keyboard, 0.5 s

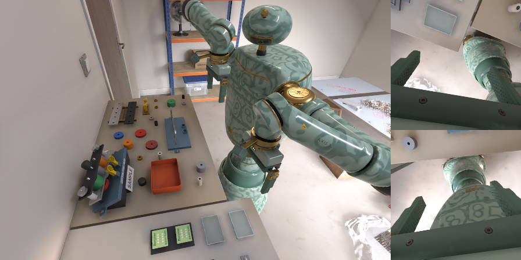R 85 353 669, 0 100 0, -32 0 95, 106. L 176 440 346, 0 100 0, -32 0 95, 110. Base. Camera 1528, 1 63 77, 100 -2 0

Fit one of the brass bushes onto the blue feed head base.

R> a71 f53 s24 k1 q2 j2 x24
